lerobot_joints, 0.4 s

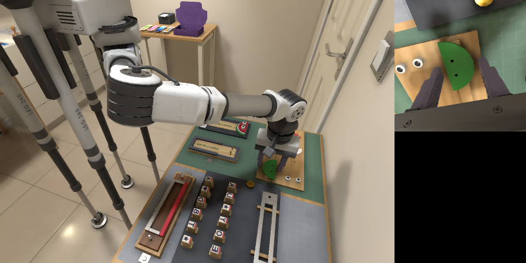R joints 54 101 -105 102 -81 73 -46, 746 -50 36, 0 0 -100, -100 0 0, 52. Torso joints 596. Base. Camera 699 -534 563, -28 70 -66, 93 35 -3
{"j1.pos": 54.4, "j2.pos": 101.4, "j3.pos": -105.2, "j4.pos": 101.5, "j5.pos": -81.3, "j6.pos": 72.9, "j7.pos": -45.9, "grip.pos": 47, "t1.pos": 596.2, "forward.pos": 0.0, "left.pos": 0.0, "turn_left.pos": 0.0}

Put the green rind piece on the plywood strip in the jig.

{"j1.pos": 54.1, "j2.pos": 100.8, "j3.pos": -105.8, "j4.pos": 101.3, "j5.pos": -81.9, "j6.pos": 72.4, "j7.pos": -45.8, "grip.pos": 47, "t1.pos": 596.2, "forward.pos": -0.2, "left.pos": 0.1, "turn_left.pos": 0.0}
